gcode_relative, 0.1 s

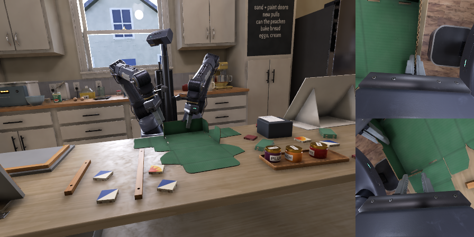R 486 -121 922, -4 34 -94, 91 -37 -17, 33. L 431 30 861, 4 -26 -97, -100 -1 -3, 3. Base. Camera 1424 -220 1142, -96 19 -22, 21 98 -6

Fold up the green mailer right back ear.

T1 G91 G1 X12.7 Y-8.8 Z-3.2 A1.2 B2.8 C-5.6 S29.4
T2 G91 G1 X0.0 Y0.0 Z0.0 A0.0 B0.0 C0.0 S0.4
